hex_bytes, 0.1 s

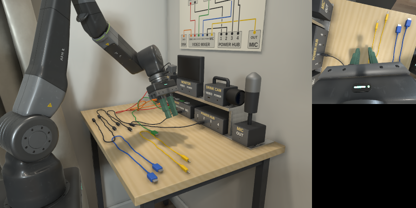R 49 260 789, 32 89 -31, -71 0 -70, 25. Base. Camera 375, -1 27 96, 100 3 0

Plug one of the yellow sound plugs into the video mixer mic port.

8B188A8CC7B17FA8AEC64800800800
